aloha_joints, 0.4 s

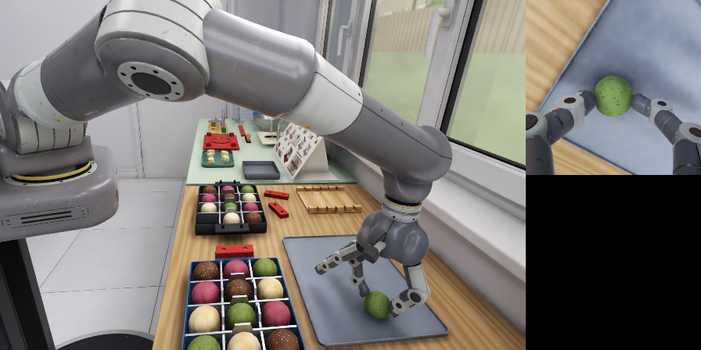R joints 67 67 59 83 -82 77 -127, 596 -340 45, 0 0 -100, -32 95 0, 37, tips 0 -31 176, 30 115 165, 0 29 178, -30 114 166. Torso joints 682. Base. Camera 182 -659 462, 40 84 -37, 91 -42 5
[1.176, 1.170, 1.033, 1.452, -1.438, 1.344, -2.223, 0.24, 0.000, -0.031, 0.176, 0.030, 0.115, 0.165, 0.000, 0.029, 0.178, -0.030, 0.114, 0.166, 0.682, 0.000, 0.000, 0.000]

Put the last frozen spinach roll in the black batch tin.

[1.189, 1.090, 1.058, 1.466, -1.390, 1.395, -2.258, 0.15, 0.000, -0.028, 0.175, 0.030, 0.111, 0.168, 0.000, 0.023, 0.176, -0.030, 0.111, 0.167, 0.682, 0.000, 0.000, 0.000]
